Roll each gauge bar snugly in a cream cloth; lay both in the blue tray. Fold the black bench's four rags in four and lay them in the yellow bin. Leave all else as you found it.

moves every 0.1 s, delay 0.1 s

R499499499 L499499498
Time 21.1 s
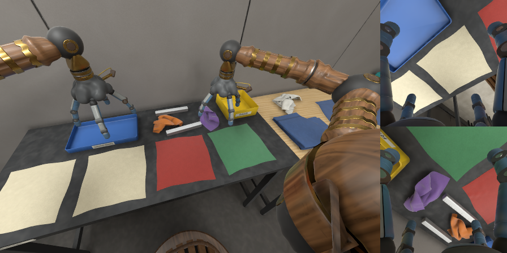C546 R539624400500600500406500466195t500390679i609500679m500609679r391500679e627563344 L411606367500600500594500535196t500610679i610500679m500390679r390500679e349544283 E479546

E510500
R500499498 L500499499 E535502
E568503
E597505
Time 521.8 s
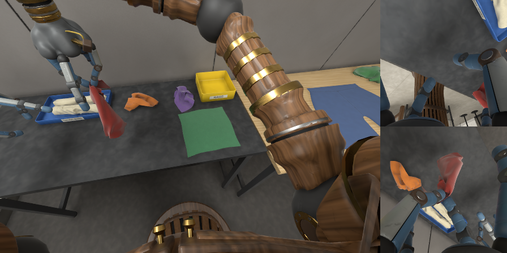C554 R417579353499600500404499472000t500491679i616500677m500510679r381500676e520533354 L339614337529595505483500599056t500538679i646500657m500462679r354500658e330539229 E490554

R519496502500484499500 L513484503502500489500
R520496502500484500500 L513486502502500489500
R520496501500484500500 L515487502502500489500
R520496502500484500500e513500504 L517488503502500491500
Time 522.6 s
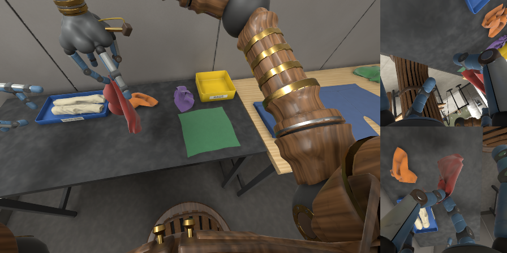C554 R434576356500600500430500429000t500491679i616500677m500510679r381500676e535531358 L352602340555583509484500599056t500538679i646500657m500462679r354500658e328546229 E490554

R519496501500484500500 L521495504501500493500
R517497502500484500500 L521495504502500493500
R515498501500484500500 L521495503502500493500
R513497500500484499500e507504502 L521494503501500493500
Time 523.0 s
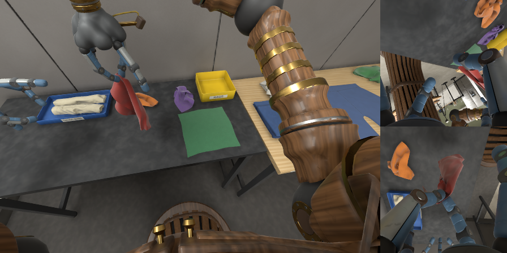C554 R442575357499600500453500412000t500491679i616500677m500510679r381500676e544533360 L362600342565575511484500599056t500538679i646500657m500462679r354500658e327551230 E490554

R512497500500484499500e507494499 L521494503501500493500
R511498500500484500500e510488497 L521495503501500493500
R512498501500484500500e509494499 L521495503502500493500
R512497501500484500500e507502501 L522495504502500492500
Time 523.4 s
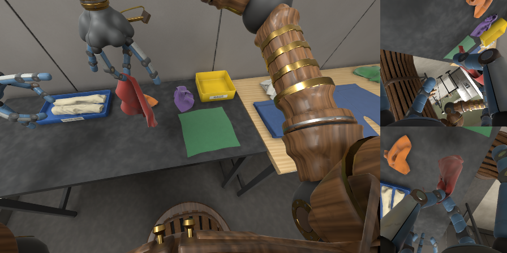C554 R447574358500600500477500403000t500491679i616500677m500510679r381500676e549529359 L372598344572568512484500599056t500538679i646500657m500462679r354500658e327556231 E490554

R512498501500484500500e506505502 L521495504501500493500
R512499500500484500500e505505502 L521495504501500493500
R512498500500484500500 L521494503502500493500
R512498500500484500500 L522495502502500493500
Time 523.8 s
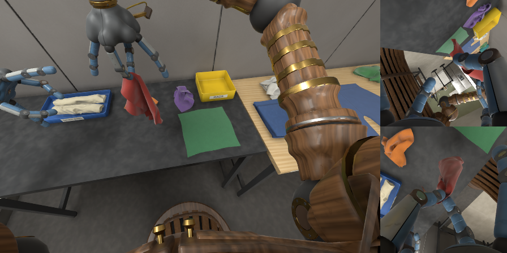C554 R451573358500600500499500400000t500491679i616500677m499510679r381500676e552530360 L380596346578561513484500599056t500538679i646500657m500462679r354500658e326559232 E490554

R511498500500484500500e507496499 L522495503501500493500
R511498500500484499500e510487496 L521495504501500493500
R512498500500485499500e509494498 L521495503501500493500
R512498500500485500500e507503501 L521495503501500493500
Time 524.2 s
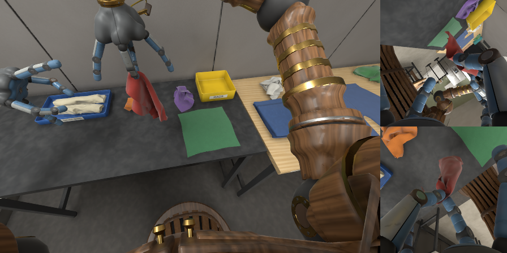C554 R455573359500600500524500403000t500491679i616500677m499510679r381500676e557529359 L389593347584552514484500599056t500538679i646500657m500462679r354500658e326565233 E490554

R512498500499484500500e507506502 L521495504502500493500
R512498501499484500500 L521495504502499493500
R511498501500484500500 L521495503501500493500
R510498500500486500500e507497499 L519496502501500494500
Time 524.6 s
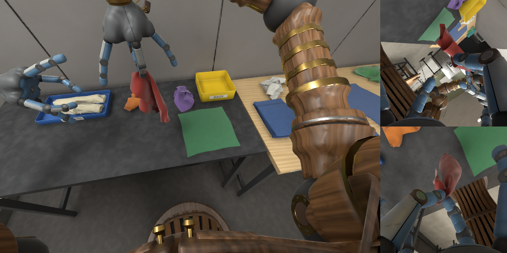C554 R460572359500600499547499412000t500491679i616500677m499510679r381500676e561530360 L398591349589543515484500599056t500538679i646500657m500462679r354500658e326571235 E490554

R508499499500489500500e509487495 L515497502501500495500
R507498499500492500500e505492497 L511497501501500496500
R505498499500495500500e502500500 L508497500
hold
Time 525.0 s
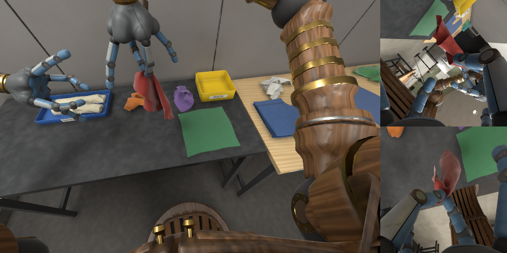C554 R463572360500600500562499422000t500491679i616500677m499510679r381500676e564528359 L404590351592535515484500599056t500538679i646500657m500462679r354500658e327576237 E490554

R502500499500499500500
L501499499500499499500
R501499499
hold
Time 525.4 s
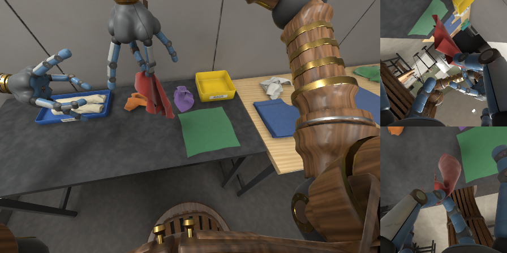C554 R464572359500600499564499423000t500491679i616500677m499510679r381500676e565528359 L405590351593534515483500599056t500538679i646500657m500462679r354500658e327577237 E490554

hold
hold
hold
hold
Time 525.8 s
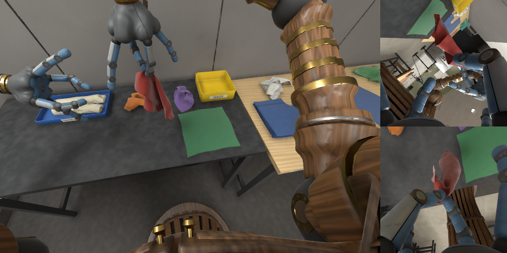C554 R464572360500600499564499423000t500491679i616500677m499510679r381500676e565528359 L405590351593534516483500599056t500538679i646500657m500462679r354500658e327577237 E490554

hold
hold
hold
hold
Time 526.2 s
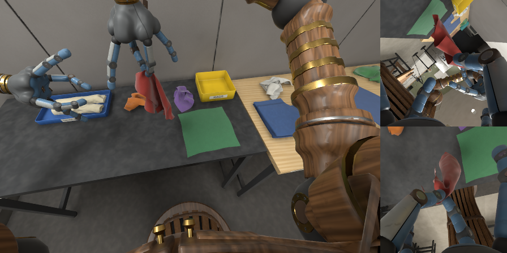C554 R464572360500600499564499423000t500491679i616500677m499510679r381500676e565528359 L405590351593534516483500599056t500538679i646500657m500462679r354500658e327577237 E490554

hold
hold
hold
hold
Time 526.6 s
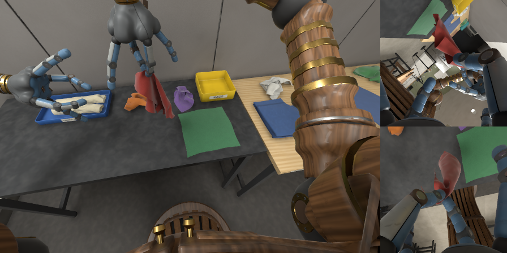C554 R464572360500600499564499423000t500491679i616500677m499510679r381500676e565528359 L405590351593534516483500599056t500538679i646500657m500462679r354500658e327577237 E490554

hold
hold
hold
hold
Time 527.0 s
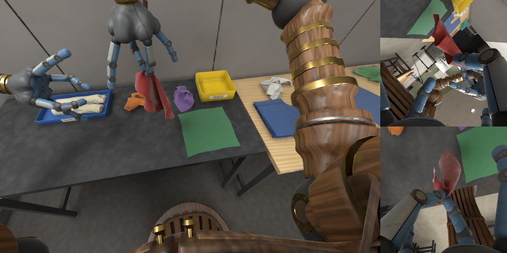C554 R464572360500600499564499423000t500491679i616500677m499510679r381500676e565528359 L405590351593534516483500599056t500538679i646500657m500462679r354500658e327577237 E490554

hold
hold
hold
hold
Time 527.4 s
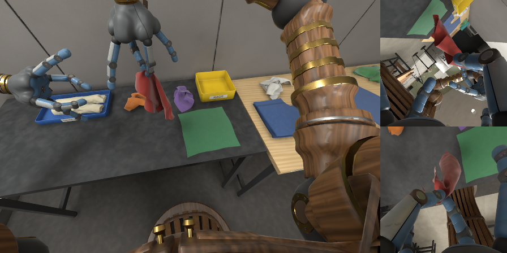C554 R464572360500600499564499423000t500491679i616500677m499510679r381500676e565528359 L405590351593534516483500599056t500538679i646500657m500462679r354500658e327577237 E490554

hold
hold
hold
hold
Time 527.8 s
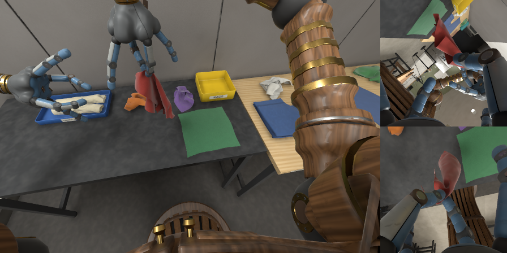C554 R464572360500600499564499423000t500491679i616500677m499510679r381500676e565528359 L405590351593534516483500599056t500538679i646500657m500462679r354500658e327577237 E490554

hold
hold
hold
hold
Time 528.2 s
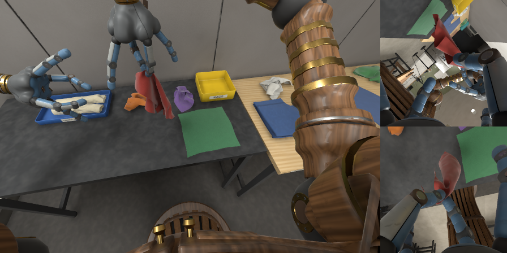C554 R464572360500600499564499423000t500491679i616500677m499510679r381500676e565528359 L405590351593534516483500599056t500538679i646500657m500462679r354500658e327577237 E490554

hold
hold
hold
hold
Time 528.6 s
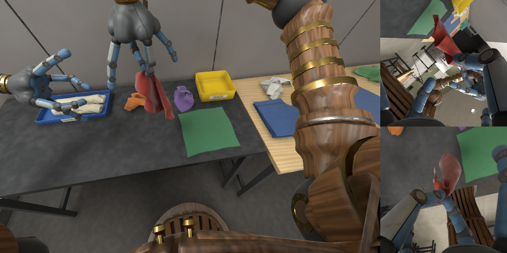C554 R464572360500600499564499423000t500491679i616500677m499510679r381500676e565528359 L405590351593534516483500599056t500538679i646500657m500462679r354500658e327577237 E490554

hold
hold
hold
hold
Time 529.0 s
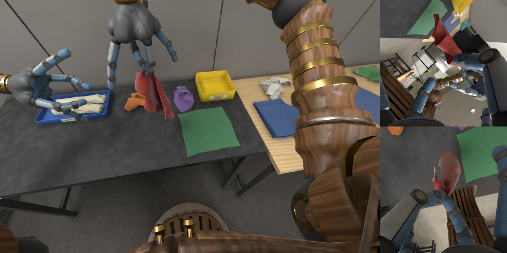C554 R464572360500600499564499423000t500491679i616500677m499510679r381500676e565528359 L405590351593534516483500599056t500538679i646500657m500462679r354500658e327577237 E490554

hold
hold
hold
hold
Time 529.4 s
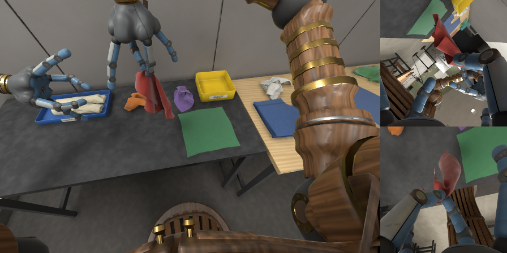C554 R464572360500600499564499423000t500491679i616500677m499510679r381500676e565528359 L405590351593534516483500599056t500538679i646500657m500462679r354500658e327577237 E490554

hold
hold
hold
hold
hold
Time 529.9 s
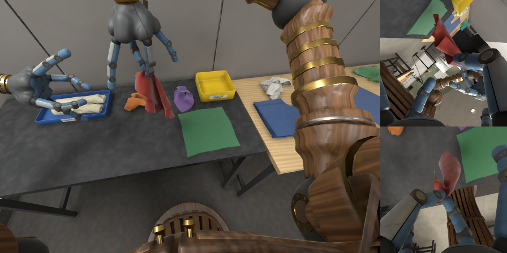C554 R464572360500600499564499423000t500491679i616500677m499510679r381500676e565528359 L405590351593534516483500599056t500538679i646500657m500462679r354500658e327577237 E490554

hold
hold
hold
hold
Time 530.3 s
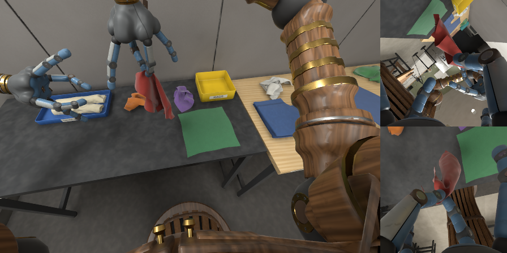C554 R464572360500600499564499423000t500491679i616500677m499510679r381500676e565528359 L405590351593534516483500599056t500538679i646500657m500462679r354500658e327577237 E490554

hold
hold
hold
hold
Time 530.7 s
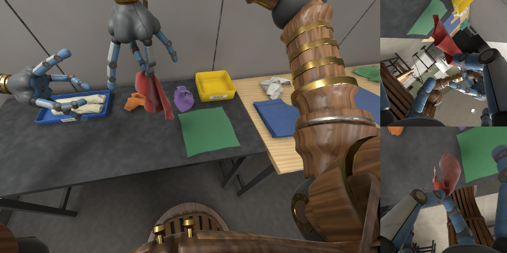C554 R464572360500600499564499423000t500491679i616500677m499510679r381500676e565528359 L405590351593534516483500599056t500538679i646500657m500462679r354500658e327577237 E490554

hold
hold
hold
hold
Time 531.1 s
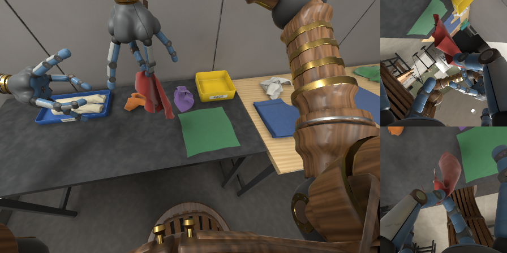C554 R464572360500600499564499423000t500491679i616500677m499510679r381500676e565528359 L405590351593534516483500599056t500538679i646500657m500462679r354500658e327577237 E490554

hold
hold
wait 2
R502499499500498501500 L504502502500503499500t500494500m500505500
R502499499500496501500 L507504506500505498500t500488500m500511500
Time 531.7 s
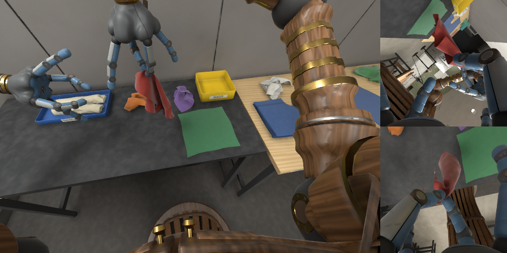C554 R464572360500600499564499423000t500491679i616500677m499510679r381500676e565528359 L405590351593534516483500599056t500538679i646500657m500462679r354500658e327577237 E490554

R501500500500495500500 L511507510500507497500t500496500m500502500
R501500500501494500500 L513509513499509495500t500495497i498500502m500508497r502500502
R501499499501492500500 L514510514499511494500t500497500i500500501m500503500r499500500
R502499498500491500500 L515510515499512494500t500496500
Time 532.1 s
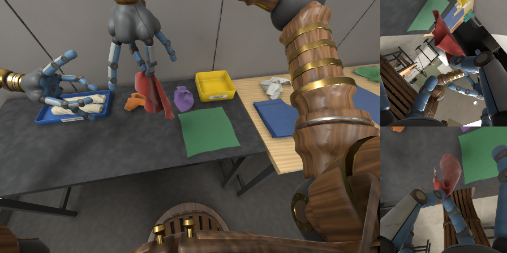C554 R464572360500600500571500429000t500491679i616500677m499510679r381500676e564530359 L410593356596528503496502600039t500529678i645500658m500470678r355500658e329584252 E490554

R502499498500491500500e497502501 L515510516500511495500t500498501m500502501
R502499499500492500500 L516510516500511495500t500497499i499500501m500505498r501500501
R501498498500492500500 L516510515499512494500t500492496i495500504m500513494r503500503
R501499498500491500500 L516511516499512494500t500499499i500500499m500502499r499500499
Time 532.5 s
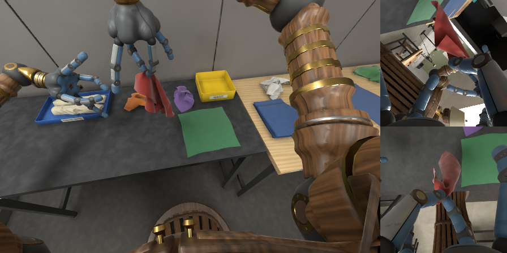C554 R464572360500600500579500438000t500491679i616500677m499510679r381500676e564530359 L415597361597520488512502599033t500526679i646500658m500473678r355500659e334588266 E490554

R501499499500491500500 L515511516499511494500t500497499i498500502m500504499r501500500
R501499499500491500500 L516510515499511494500t500496498i493500506m500506497r504500503
R501499499500492500500 L517510513499511495500i492500506r508500506
R502499499500492500500e499501500 L518509510499512495500t500506503i503500497m500494504r496500497
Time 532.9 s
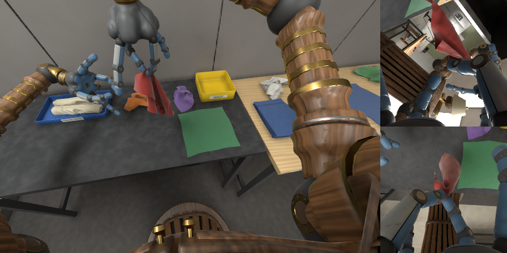C554 R464572359500600500587500450000t500491679i616500677m499510679r381500676e563532360 L421602368595510470530502595020t500520676i642500661m500481675r358500660e343594285 E490554

R502499499500491500500 L519508506499512494500i508500493r494500495
R502499498500491500500 L520508503498511494500
R501499498500492501500 L521507499497511495500t500502501
R501499499500492501500 L523507495497511494500e525508526
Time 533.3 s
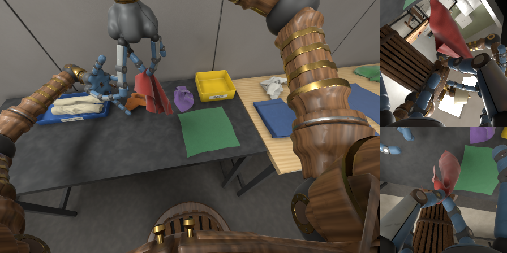C554 R464572359500600500593499462000t500491679i616500677m499510679r381500676e563532360 L428606371589501454546501589030t500526679i645500658m500476679r355500658e354598299 E490554

R501499499500491500500e499499500 L524506491496511494500
R501499499500491500500e500494498 L524505490496511495500
R501499499500493500500e502494498 L521505490497509495500
R502499499500494500500e502494498 L518504492497507496500
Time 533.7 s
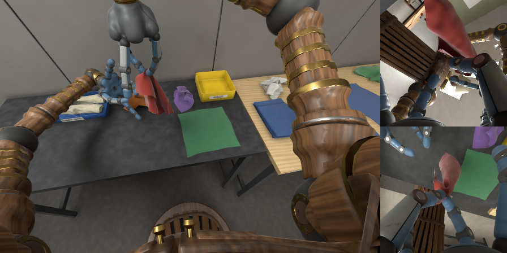C554 R463572359500600500597500476000t500491679i616500677m499510679r381500676e563531359 L439609367578490439562501579032t500526679i646500658m500475679r354500657e365603308 E490554

R502499498500496500500 L513502494498506497500
R501499498500497501500 L509501496499504498500
L505500497
hold
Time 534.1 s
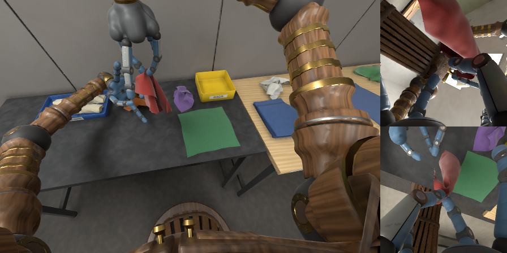C554 R463572359500600499598500482000t500491679i616500677m499510679r381500676e564530359 L443610365573485433567500574032t500526679i646500658m500475679r354500657e368605311 E490554

hold
hold
L501499499
hold
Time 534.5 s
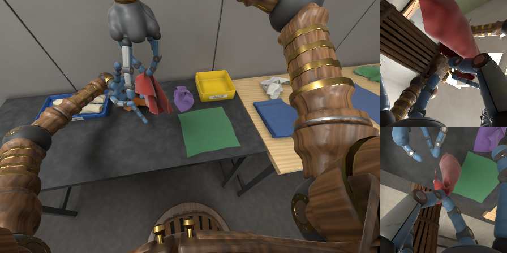C554 R463572359500600499598500482000t500491679i616500677m499510679r381500676e564530359 L443610365573484433567500574032t500526679i646500658m500475679r354500657e368606311 E490554

hold
hold
hold
hold
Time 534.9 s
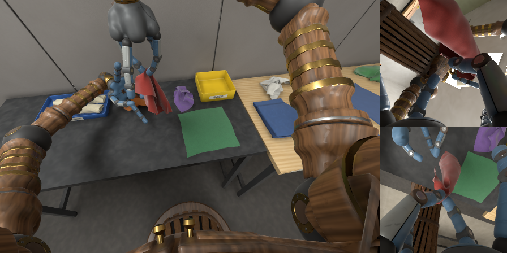C554 R463572359500600499598500482000t500491679i616500677m499510679r381500676e564530359 L443610365573484433567500574032t500526679i646500658m500475679r354500657e368606311 E490554

hold
hold
hold
hold
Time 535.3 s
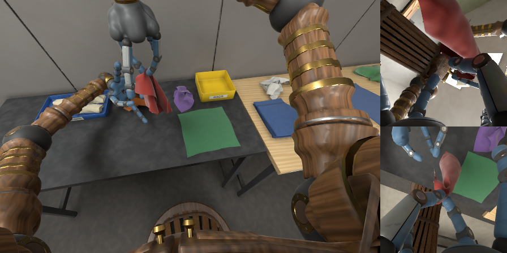C554 R463572359500600499598500482000t500491679i616500677m499510679r381500676e564530359 L443610365573484433567500574032t500526679i646500658m500475679r354500657e368606311 E490554

hold
hold
hold
hold
hold
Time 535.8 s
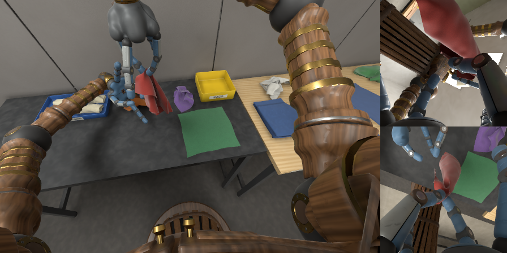C554 R463572359500600499598500482000t500491679i616500677m499510679r381500676e564530359 L443610365573484433567500574032t500526679i646500658m500475679r354500657e368606311 E490554

hold
hold
hold
hold
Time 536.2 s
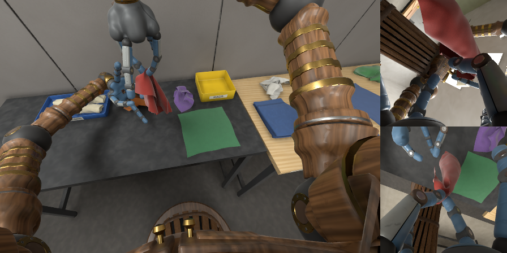C554 R463572359500600499598500482000t500491679i616500677m499510679r381500676e564530359 L443610365573484433567500574032t500526679i646500658m500475679r354500657e368606311 E490554

hold
L503498497
L506498495
L508498493
L510497491
L511496490
